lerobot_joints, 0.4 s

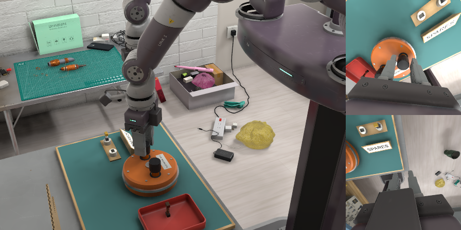R joints 12 30 31 105 0 15 -13, 391 -262 151, -1 0 -100, 1 -100 0, 26. L joints -31 53 28 66 0 33 168, 459 -55 96, 0 0 -100, -69 -72 0, 38. Torso joints 818. Base. Camera 717 758 755, -32 -77 -56, -92 39 -1
{"right_j1.pos": 12.4, "right_j2.pos": 29.5, "right_j3.pos": 30.7, "right_j4.pos": 104.5, "right_j5.pos": -0.3, "right_j6.pos": 15.5, "right_j7.pos": -12.8, "right_grip.pos": 27, "left_j1.pos": -31.5, "left_j2.pos": 52.8, "left_j3.pos": 28.2, "left_j4.pos": 65.6, "left_j5.pos": -0.1, "left_j6.pos": 33.5, "left_j7.pos": 167.8, "left_grip.pos": 40, "t1.pos": 817.8, "forward.pos": 0.0, "left.pos": 0.0, "turn_left.pos": 0.0}

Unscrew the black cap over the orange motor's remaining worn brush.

{"right_j1.pos": 12.4, "right_j2.pos": 29.5, "right_j3.pos": 30.7, "right_j4.pos": 104.5, "right_j5.pos": -0.3, "right_j6.pos": 15.5, "right_j7.pos": -12.8, "right_grip.pos": 27, "left_j1.pos": -31.5, "left_j2.pos": 52.2, "left_j3.pos": 28.5, "left_j4.pos": 66.2, "left_j5.pos": -0.2, "left_j6.pos": 32.9, "left_j7.pos": 125.4, "left_grip.pos": 45, "t1.pos": 817.8, "forward.pos": 0.0, "left.pos": 0.1, "turn_left.pos": 0.0}
